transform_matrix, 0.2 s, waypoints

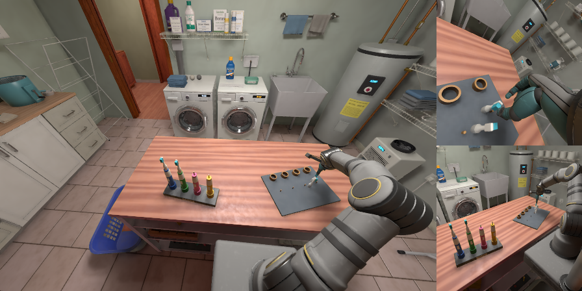R 524 -319 111, -1 0 -100, 65 -76 0, 14, tips 12 21 105, 13 58 106, 5 37 62. Base. Camera 22 165 724, 73 6 -68, 9 -100 0
matrix: 0.757 0.653 -0.005 0.524 0.653 -0.757 -0.001 -0.319 -0.005 -0.003 -1.000 0.111; gripper: 0.014; thumb: 0.012 0.021 0.105; index: 0.013 0.058 0.106; middle: 0.005 0.037 0.062
base: 0.000 0.000 0.000

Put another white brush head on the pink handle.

matrix: 0.757 0.653 -0.005 0.525 0.653 -0.757 -0.001 -0.318 -0.004 -0.002 -1.000 0.111; thumb: 0.013 0.021 0.105; middle: 0.005 0.036 0.063
